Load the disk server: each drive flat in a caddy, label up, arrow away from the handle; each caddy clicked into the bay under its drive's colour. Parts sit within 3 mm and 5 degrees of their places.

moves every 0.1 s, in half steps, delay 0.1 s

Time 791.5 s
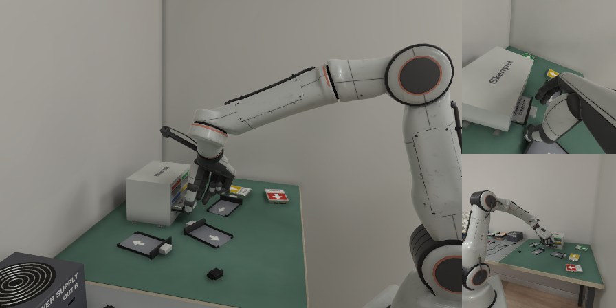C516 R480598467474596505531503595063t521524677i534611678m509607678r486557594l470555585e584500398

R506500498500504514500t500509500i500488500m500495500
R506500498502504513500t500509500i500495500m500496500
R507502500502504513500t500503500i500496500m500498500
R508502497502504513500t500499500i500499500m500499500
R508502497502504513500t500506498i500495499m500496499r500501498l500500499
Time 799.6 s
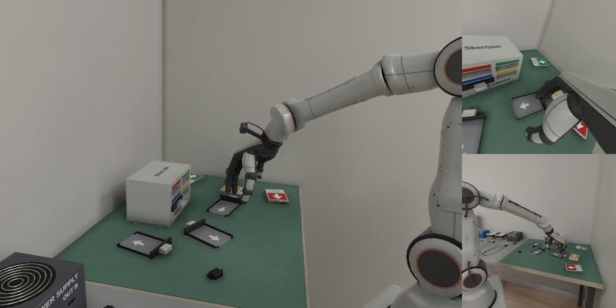C516 R512597487485598485457507590080t522516676i533617678m509617678r485558593l470555585e604496396

R532498526507468493500
R532498526507468493500
R534498528508468494500
R536500529508466494500
R537500530508466494500
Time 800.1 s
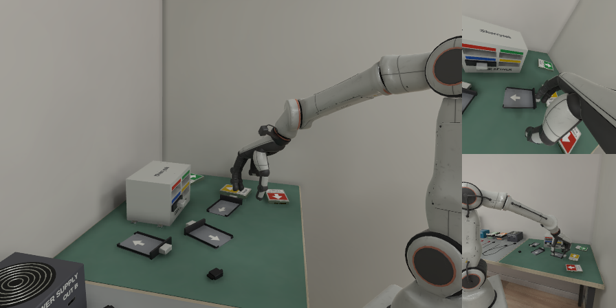C516 R521597495495599489433505574080t522516676i533617678m509617678r485558593l470555585e604496400

R537500530508464497500
R540498531506462498500
R541498532506462498500
R542500534504462499500
R541500532504462502500
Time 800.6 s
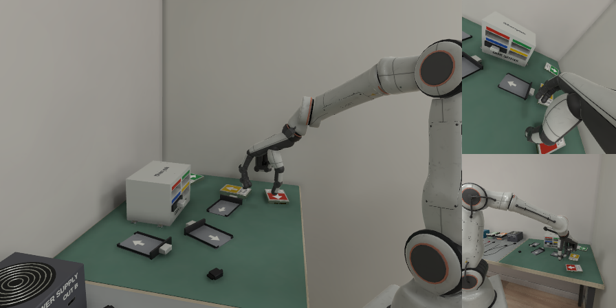C516 R531597504500600495411502546080t522516676i533617678m509617678r485558593l470555585e603498408

R542502534504460502500
R542504534504462499500
R542510534504462499500
R538514527506466501500
R534516525506472501500
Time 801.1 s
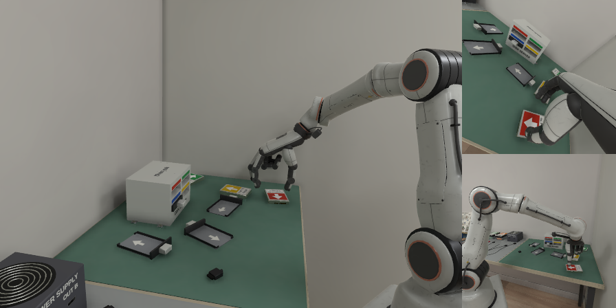C516 R542598513499600499401499512080t522516676i533617678m509617678r485558593l470555585e602502421

R524514518504480499500
R517510510502486499500
R507504503
R503500501502498499500
hold
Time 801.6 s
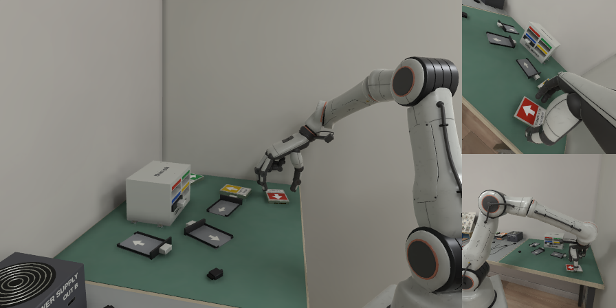C516 R547601517499600502400499497080t522516676i533617678m509617678r485558593l470555585e602504426

R501498497500500500500
hold
R500500500
R495506503
R492516506501500502500
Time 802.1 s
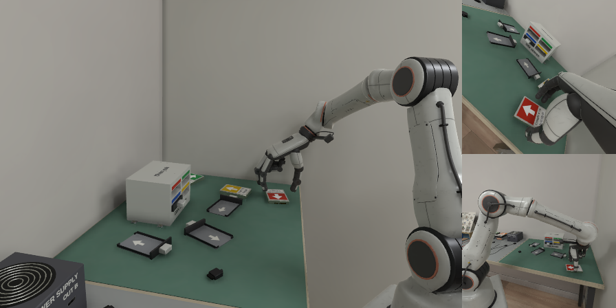C516 R547601517499600502400499497080t522516676i533617678m509617678r485558593l470555585e602504427

R493522504
R496522501
R499520498
R502516499
R502508499
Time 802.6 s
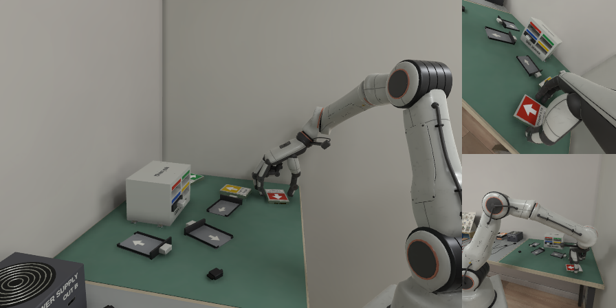C516 R545607518499600502400499497080t522516676i533617678m509617678r485558593l470555585e601506429

hold
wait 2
Rt500503500i500497500m500497500
Rt500509500i500492500m500492500
Rt500512500i500488500m500489500
Rt500503500i500499500m500499500
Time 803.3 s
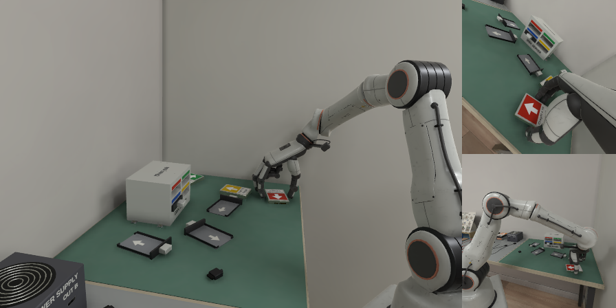C516 R546608518499600503400499497070t521519677i533611678m509611678r485558593l470555585e601506429

Rt500505499i500500499m500499499r500500498l501500498
Rt501510499i500499499m500498499r500500496l501501496
R499496498t501511499i500496500m500495499r500500496
R498480497t501512499i500494500m500493499r500500496l501501496
R492458496499502503500i500493500m500492499r500501496l501501496
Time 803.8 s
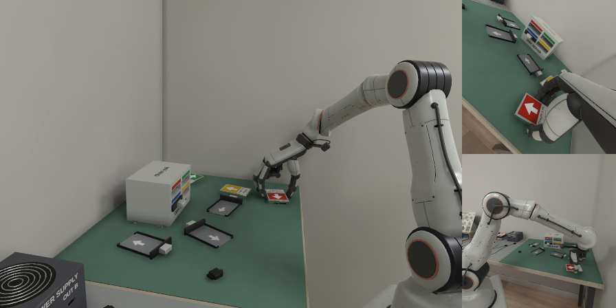C516 R545608518499600502400499497066t522523676i534610678m509611678r486558589l470556581e601505429

R476434490499508503500t500512499r500501496
R457422479501514502500r500501496l500501497
R429442466501520502500i499494499r500501496l500501497
R410474457499524503500
R401494454499526503500r500501496l500501497
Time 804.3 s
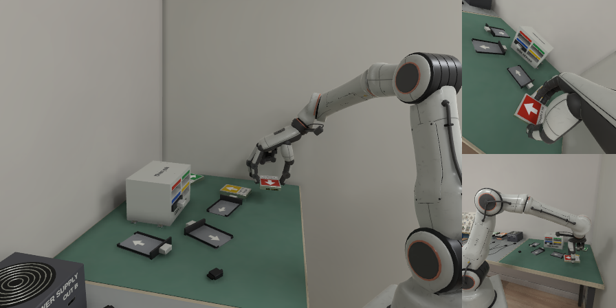C516 R533593513497600502400497509065t521522677i534609678m509609678r486559583l469558575e600501418

R400496452501528504500
R400498452503528505500
R408498456503526505500r499502499
R419498463502522506500
R430496468502518506500
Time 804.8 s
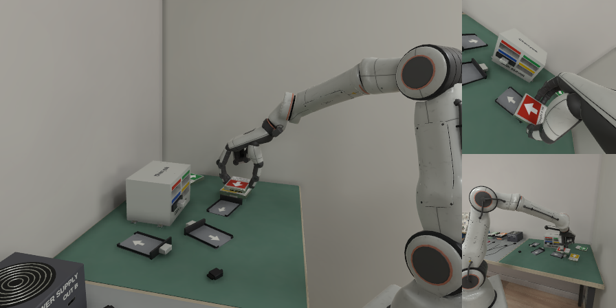C516 R506593501496600503406495534065t521522677i533609678m509609678r486560580l469559573e596499410

R454496478502512503500
R475498485502506503500
R487498492501504502500
R495498496
R499498498
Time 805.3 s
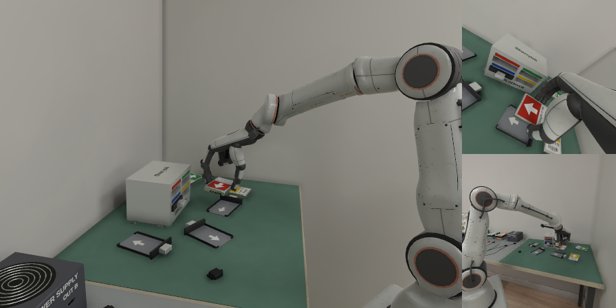C516 R496593497495600505410493542065t521522677i533609678m509609678r485561580l469559573e595499408

R502498499501500502500
R502498499
hold
hold
R509512492
